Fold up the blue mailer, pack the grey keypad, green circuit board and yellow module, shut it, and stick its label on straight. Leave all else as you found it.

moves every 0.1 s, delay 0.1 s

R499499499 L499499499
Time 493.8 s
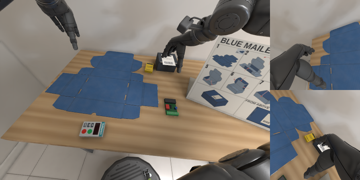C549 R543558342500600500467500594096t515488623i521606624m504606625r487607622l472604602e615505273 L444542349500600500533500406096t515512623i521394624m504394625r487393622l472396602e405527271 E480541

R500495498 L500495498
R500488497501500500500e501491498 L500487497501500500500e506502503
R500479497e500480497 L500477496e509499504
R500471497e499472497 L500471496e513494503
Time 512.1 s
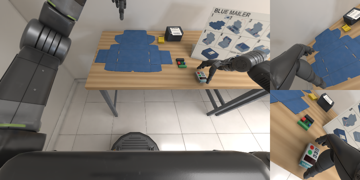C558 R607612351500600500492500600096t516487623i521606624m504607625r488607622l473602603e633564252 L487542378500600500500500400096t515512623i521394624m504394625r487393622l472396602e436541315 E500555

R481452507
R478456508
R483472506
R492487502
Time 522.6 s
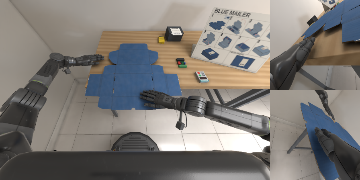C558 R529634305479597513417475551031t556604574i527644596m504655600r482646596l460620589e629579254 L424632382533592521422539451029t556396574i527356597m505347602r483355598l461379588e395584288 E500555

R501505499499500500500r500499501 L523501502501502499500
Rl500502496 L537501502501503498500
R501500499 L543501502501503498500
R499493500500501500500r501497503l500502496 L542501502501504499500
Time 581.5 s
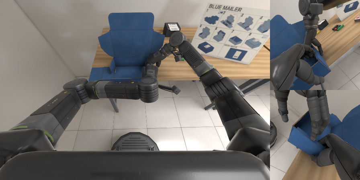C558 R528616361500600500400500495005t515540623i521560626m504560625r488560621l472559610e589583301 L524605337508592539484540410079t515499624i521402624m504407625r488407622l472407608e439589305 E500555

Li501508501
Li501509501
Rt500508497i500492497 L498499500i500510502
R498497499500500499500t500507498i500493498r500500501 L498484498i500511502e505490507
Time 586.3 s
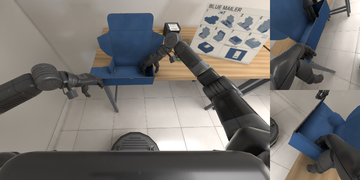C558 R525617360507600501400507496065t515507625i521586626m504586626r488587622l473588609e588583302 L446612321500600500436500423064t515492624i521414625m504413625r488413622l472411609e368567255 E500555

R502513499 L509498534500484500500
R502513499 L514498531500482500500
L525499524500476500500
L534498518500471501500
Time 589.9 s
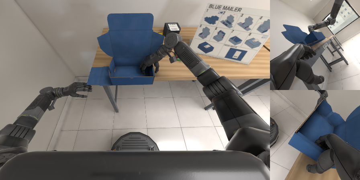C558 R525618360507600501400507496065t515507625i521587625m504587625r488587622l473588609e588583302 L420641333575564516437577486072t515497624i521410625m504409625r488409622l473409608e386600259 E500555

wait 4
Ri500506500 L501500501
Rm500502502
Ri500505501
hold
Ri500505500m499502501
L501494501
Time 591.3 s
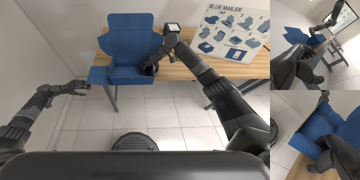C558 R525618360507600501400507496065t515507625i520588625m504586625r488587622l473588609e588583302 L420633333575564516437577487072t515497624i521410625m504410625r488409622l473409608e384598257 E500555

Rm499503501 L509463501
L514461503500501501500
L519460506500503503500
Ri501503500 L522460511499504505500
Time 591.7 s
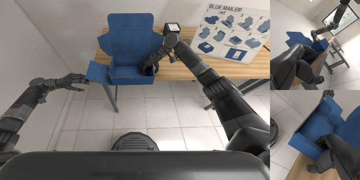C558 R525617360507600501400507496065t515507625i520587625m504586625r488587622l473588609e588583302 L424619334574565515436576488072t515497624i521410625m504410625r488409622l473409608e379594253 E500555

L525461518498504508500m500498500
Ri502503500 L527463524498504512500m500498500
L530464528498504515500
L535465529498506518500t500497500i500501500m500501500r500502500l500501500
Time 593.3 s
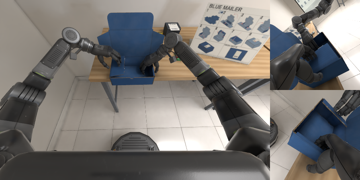C558 R524617360507600501400507496066t515507625i522587626m503588625r488587622l473588609e588583302 L469599355531595501405531497053t515488624i521419625m504420625r488418622l473419611e396580292 E500555

Ri500501500 Li501500500
Li500501500
Rm501501501 L501501501500500501500t500499500i500502500m501500500r500501500l499493498
L502504501500500504500l499498499
L503507501500500507500t500498500i500502500m500502500r500502500l499493498
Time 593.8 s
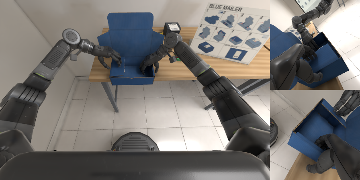C558 R524617360507600501400507496066t515507625i522587625m503588625r488587622l473588609e588583302 L469600355531595501405531497054t515487624i521419625m504419626r488418622l473418611e396581292 E500555

Rm501500501 L504509501500500509500t500496500i500502500l499499498
L504510501500500510500t501491500i500504500m500503500r500502500l499501498
L503511502499500510500t501486498i500507499m500504499
L501512503499500510500t500501500i500501500m500501500l500502499
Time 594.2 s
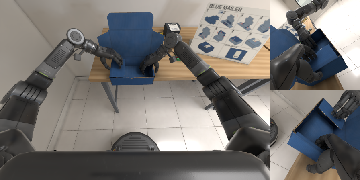C558 R524617360507600502400507496066t515507625i522587625m503588625r488587622l473588609e588583302 L469603355521598501402521497047t515483624i521422625m504421625r488420622l473418610e398579294 E500555

Ri499501501 L501514505500500509500m500501500r500501500
Rm502500502 L501516506500500508500t499505501i500497501
R503514498i499501500 L499518507500500508500t500502500i500498500
Rm502499501 L497518507500500508500t500499500i499500500r500502500l500501500
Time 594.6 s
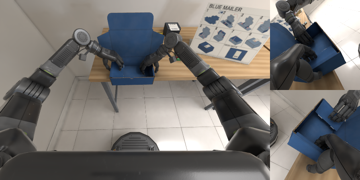C558 R524617360506600502400507496066t515507625i521587626m504588626r488587622l473588609e588583302 L469608357509600501400509497047t515484624i521422626m504422625r488421622l473420609e400578296 E500555

L495517506500500506500t500499500i500501500r500501500l500500501
L496513506500500504500t500498500i499500500m499500500r500502500l500503500
Ri499501500 L496511505t500496500i500502500m500501500r500504500l500504500
L497508505t500493499i500504499m500502500l500504500
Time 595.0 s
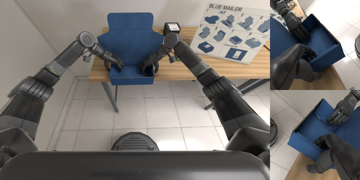C558 R524617360506600502400506496065t515507625i521586625m504587625r488587622l473588609e588583302 L467614359501600500400501497048t515484624i521421626m504421625r488423622l473421609e403578298 E500555

L496506504t500493499i500505499r500501500
L497503503t500494499i500504500m500503500r500501500l500502500
Ri498501500 L497501502i500504500m500503500l500502500
Rm501499501 L498500501t500496500i500505500m500503500l500503500
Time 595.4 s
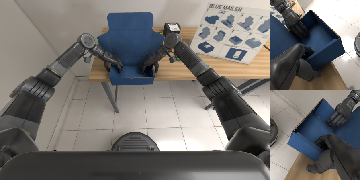C558 R524617360506600502400506496065t515507625i521586625m504587625r488587622l473588609e588583302 L466617360500600501400500497037t515476624i521424625m504423625r488425622l473425609e403579298 E500555

L498500500t500495499i500506499m500504499r500501500l500503500
Lt500494499i500506499r500502500
L498500499t500494499i500508499m500505499l500502500
Ri498501501 Lt501494499l500502500
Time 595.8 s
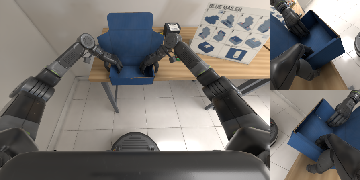C558 R524617360506600502400506496065t515507625i521587625m504587625r488587622l473588609e587583302 L466617360501600501400501497030t515471623i521426625m504425625r488426622l472428609e403579298 E500555

Rm501499502 Lt501494499i500509499m500505500r500502499
Lt501493498i500509498m500506499l500502500
L498500500t501492498i500510498m500507499r500502500l500502500
Lt501490497i499511498
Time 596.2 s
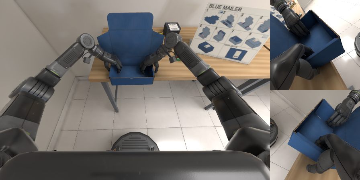C558 R524617359506600502400506496065t515507625i521586626m504587626r488587622l473588609e587583302 L466617360501600501400501497025t515468623i521428625m504427625r488428621l472431609e402579298 E500555

L497499500t501489497
Rm500499501 L496498500t501488496i499512498m500507498r500502500
Ri499501500 L496498501t501487496
L497497501i500513497m501508498r500503499
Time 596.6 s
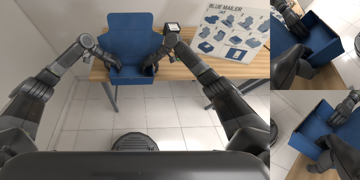C558 R524617359506600502400506496065t515507625i521587626m504587626r488587622l473588609e587583302 L465617360501600501400501497024t515467622i520428625m504428626r488428622l472432609e402579298 E500555

Lt502487495i500514496
Lt502484494i500516496m500510497r500503499l500502500
Ri499501500 L498496501t502483494i500516496m500510497
Lt502483493i500515496m500509497r500502500l500502500
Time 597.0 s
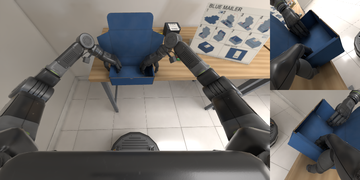C558 R524617359506600501400506496065t515507625i521586626m504587625r488587622l473588609e587583302 L465617360500600500400500497020t516465622i521431625m504430625r488430621l472433609e402579298 E500555

Rm500499501 Lt502482493i499515496m500509497r500502500l500502500
L500496501t502482493i499515496r500502500
Ri499502500 Lt502481493i499515496m500508498r500502500l500502500
Lt502480492i500514496m501508498r500502500
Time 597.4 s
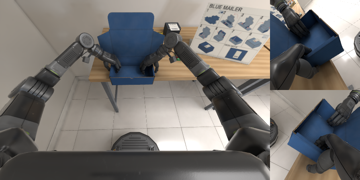C558 R524617359506600501400506496064t515507625i521586625m504586625r488587622l473588609e588583302 L465616360500600500400500497012t516462622i521435624m504435624r488433621l472435609e403579298 E500555

Lt503479491i500515496m501508498r500502500l500502500
Ri500503500m501501501 Lt503478490i499514496m500507498r500503500l500503500
Lt503477489i499513496m500506499l500503500
Lt503475488i499514495m500507498r500503499l500503500
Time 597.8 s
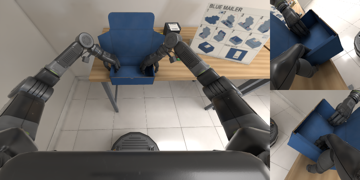C558 R524617359506600501400506496064t515507625i521585625m504586625r488587622l473588609e588583302 L464616361500600500400500497004t516459622i521440624m504439624r488436621l472438609e403579297 E500555

R505508498499501496500t500499500i500505500m500503501r500501500l500502499 Lt503477489l500503500
R505497497499502497500 Lt502481492i500511496m500505498r500501500
R505483497499503499500t500498500i500506500m500504501r500502500l499503499 Lt502485494i500509497m500504499l501502499
R504469496500504502500i500502500 Lt501487495i500508498m500503499l501503499
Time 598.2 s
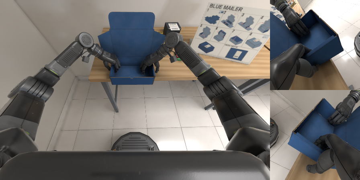C558 R525617358507600500400507497068t515506625i521590625m504588626r487588622l474587610e588583301 L465616360500600501400500497004t515459622i521440625m504440624r488438620l472440610e403578297 E500555

R497456493501510503500t500496499i500501500m500503499r500504500l499506498 Lt501489496i499507498l501502500
R485449485501519503500t500497500r500503500 Lt500490496l500501500
R472449480501528504500t500497500i500501500m500502499r500503500l500505498 Li499506498m500502499
R465461476501533505500 Li500507498m500503500
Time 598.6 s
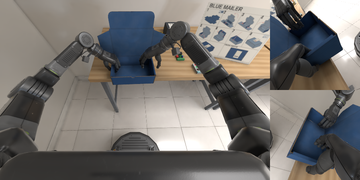C558 R522599355503600501401503516074t514502624i521592625m504592625r487592622l473592608e591579301 L465616360500600500400500497005t516460622i521440625m504440624r488438621l472441609e402578297 E500555

R460475475501534506500i500501500m500501500 Lt500490497
R458486475502534506500 Lt500491497
R457493476504533507500
R456497477506532507500
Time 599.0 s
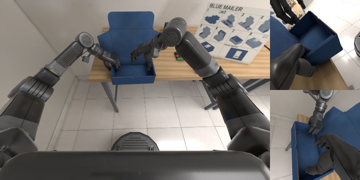C558 R506590346497600504418495557076t514501624i521592625m504593625r487593622l473593608e590580301 L465616360500600500400500497005t515460623i521440625m504440625r488438621l472441609e402578297 E500555

R456500479506530507500
R456501481507527507500
R457506483509525507500
R458513485512523506500
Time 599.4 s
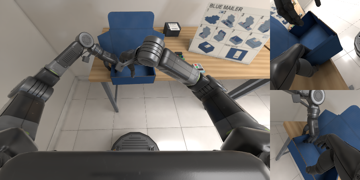C558 R489591339491598515447482583076t514501624i521592625m504593625r487593622l473593608e577585304 L465616360500600500400500497005t515460623i521440625m504440625r488438621l472441609e403578297 E500555

R460518487513522506500
R464518490512519505500e457514495
R473515492510514504500
R486507496
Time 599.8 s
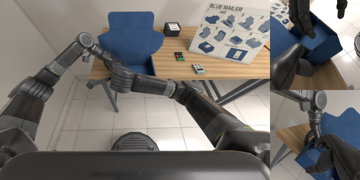C558 R473597335491594533474466590076t514501624i521593625m504593625r487593622l473593608e559592303 L465616360500600500400500497005t515460623i521440625m504440625r488438621l472441609e403578297 E500555

R497502498
hold
hold
hold
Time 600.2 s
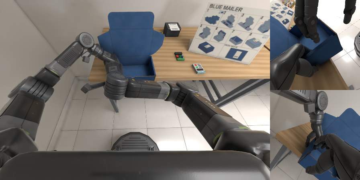C558 R471599334491593536477463590076t514501624i521592625m504593625r487593622l473593608e554593302 L465616360500600500400500497005t515460623i521440625m504440625r488438621l472441609e403578297 E500555

hold
L500498498
R502499499 L500498497m501504498
hold
R502499499
hold
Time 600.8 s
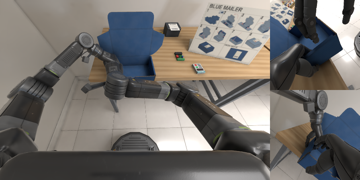C558 R471599334491593536477463590076t514501624i521593625m504593625r487593622l473593608e555593302 L465616360500600500400500497005t516460623i521440625m504440625r488438621l472441609e402578297 E500555

hold
R503506502500498500500
R505512504500496500500
R505516504
R502514501
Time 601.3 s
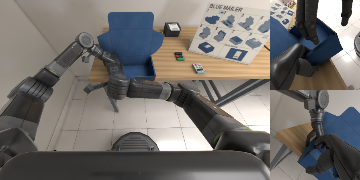C558 R472601336490593536475463589076t514501624i521592625m504593625r487593622l473593608e557594302 L465616360500600500400500497005t516460623i521440625m505440625r488438621l472441609e402578297 E500555

R501512499
R501511499500500500500
R501510500
Ri501495501
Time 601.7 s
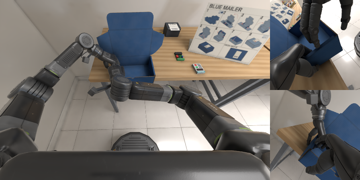C558 R472605336489592538474461588079t514501624i520597624m504593625r487593622l473593608e559596301 L465616360500600501400500497005t515460623i521440625m505440625r488438621l472441609e402579297 E500555

Ri501493502
Ri501492502
Ri501491502
R501500500i501490502
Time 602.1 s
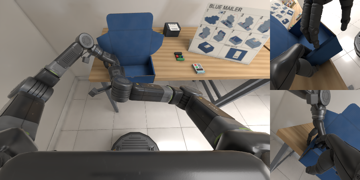C558 R472605336488591539474459588079t514501624i520598625m504593625r487593622l473593608e559596300 L465616360500600500400500497005t515460623i521440625m505440625r488438621l472441609e402579297 E500555

R501487499i501489502e495490507
R503476500t501497500i501492502m500503500r500503500l499503499 Lt502489496m500503499
R507469502497500499500
R520469507496502499500t500494500i500508499m500505500r500506500l499505498 L501498502
